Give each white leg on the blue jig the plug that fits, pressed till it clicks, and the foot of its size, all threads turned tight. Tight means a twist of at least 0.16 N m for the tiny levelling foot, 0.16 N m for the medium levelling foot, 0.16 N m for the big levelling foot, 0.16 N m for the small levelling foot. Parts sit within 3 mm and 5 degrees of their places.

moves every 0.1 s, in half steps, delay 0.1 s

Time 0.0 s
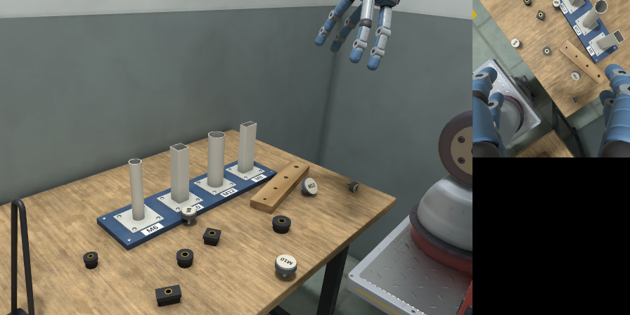C526 R552528432468595494479499598126t518426647i518574647m482574647r482426647e628454362

hold
B495500500
B482500500
B465500500
B453501500
B450501500
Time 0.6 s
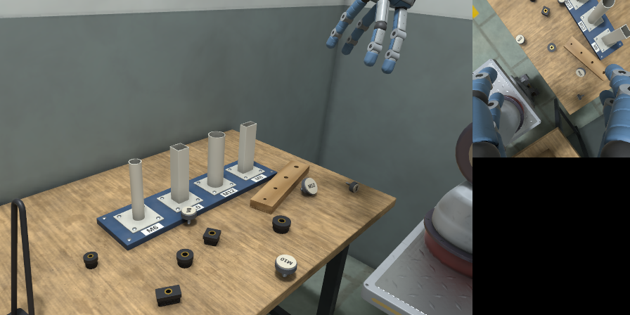C526 R558528425468595494479499598126t518426647i518574647m482574647r482426647e633454357

B456500500
B470500500
B487500500
hold
hold
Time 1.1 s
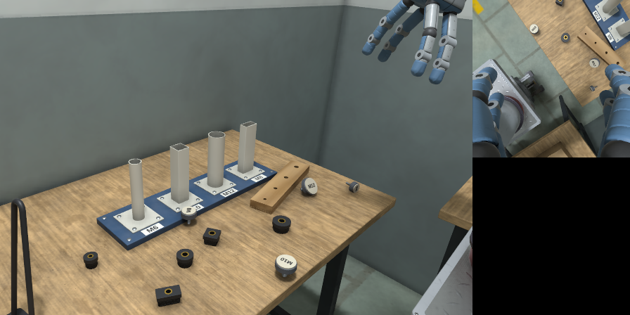C526 R570528414468595494479499598126t518426647i518574647m482574647r482426647e646454344

hold
hold
hold
R479506509500500497500t500502500i500498500m500498500r500502500
R453512518497500493500t500505500i500495500m500495500r500505500
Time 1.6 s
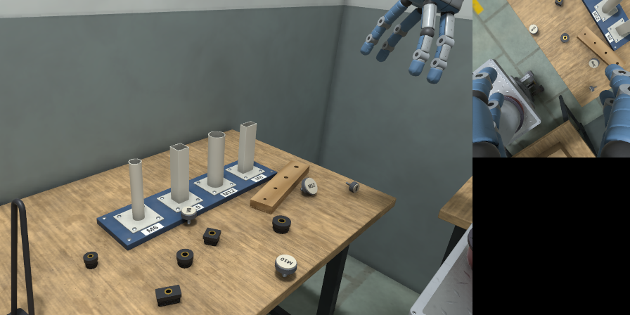C526 R569528415468595494479499598126t518426647i518574647m482574647r482426647e646454344

R424522524495500489500t500509500i500492500m500492500r500509500
R406530521495500489500t500510500i500490500m500490500r500510500
R392540516497500488500t500510500i500489500m500489500r500511500
R389546506498498486500t500508500i500489500m500489500r500511500
R387552495499498487500t500506500i500489500m500489500r500511500
